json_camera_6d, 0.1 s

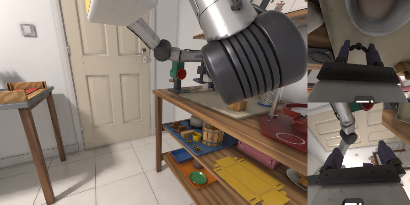R 211 -159 654, -31 -29 90, 0 95 31, 94. L 377 -97 865, 0 96 29, 38 27 -89, 45. Base. Camera 953, 0 -96 -29
{"right": {"position": [0.211, -0.159, 0.654], "rotation": [0.951, -0.096, 0.294, 0.001, 0.951, 0.309], "gripper": 0.094}, "left": {"position": [0.377, -0.097, 0.865], "rotation": [0.926, -0.110, 0.360, 0.377, 0.266, -0.887], "gripper": 0.045}, "base": [0.000, 0.000, 0.000]}

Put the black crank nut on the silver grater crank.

{"right": {"position": [0.214, -0.159, 0.656], "rotation": [0.948, -0.096, 0.302, 0.000, 0.954, 0.300], "gripper": 0.094}, "left": {"position": [0.371, -0.097, 0.864], "rotation": [0.920, -0.105, 0.378, 0.393, 0.256, -0.883], "gripper": 0.036}, "base": [0.000, 0.000, 0.000]}
